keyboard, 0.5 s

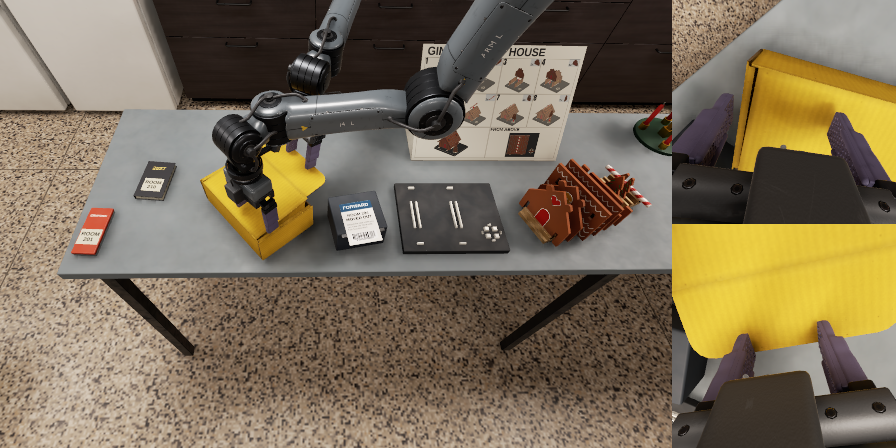R -63 695 659, -13 98 -12, -67 0 74, 62. L -153 702 489, 2 100 -6, -72 6 69, 94. Base. Camera 1678, 3 83 55, 100 -3 0

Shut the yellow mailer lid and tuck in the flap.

R> a1 f25 L> a30 f29 s19 k5 q7 l2
